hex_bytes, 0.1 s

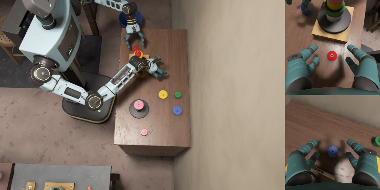R 101 1260 620, 62 74 24, 37 -1 -93, 72, tips 19 -44 131, 19 44 131, -19 44 131, -19 -44 131. L -55 1267 794, 12 80 -59, -98 0 -20, 72, tips 19 44 131, 19 -44 131, -19 -44 131, -19 44 131. Base. Camera 1332, -1 94 33, 100 1 0

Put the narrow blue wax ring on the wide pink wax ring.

7F18088538008008006938008488008007D58008007B77FF8008438028008008008008008005AF800800800800800800800800800800800800800800800
